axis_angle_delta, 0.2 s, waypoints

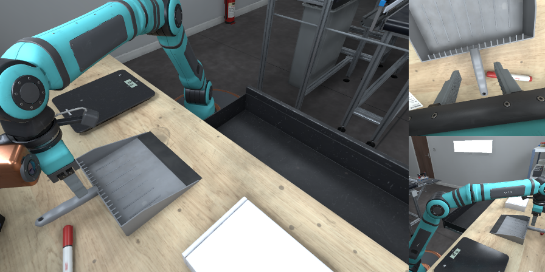R 780 470 1006, 0 0 -100, -1 100 0, 60. Camera 756 870 1407, -45 -54 -71, -74 67 -5

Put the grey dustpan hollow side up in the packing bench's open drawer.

position: 0.0 0.0 -3.0; rotation: -0.05 -0.07 -1.00 0.6; gripper: 4.9
